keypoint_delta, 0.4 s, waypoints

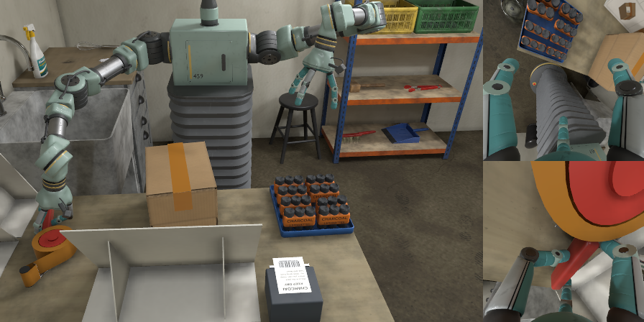R -555 823 963, -23 97 3, -96 -22 -19, 72, tips 0 3 134, 36 29 146, -67 48 147. L 202 504 1168, -24 96 -17, -47 -27 -84, 142, tips 0 82 147, 71 -41 147, -71 -41 147. Base. Camera 1695, 0 53 85, 100 0 0

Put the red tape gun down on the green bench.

R499503500480495496520505504t500481498i490477496m504486504 L499500499500500501500500501i500500500m500500500 B500500500
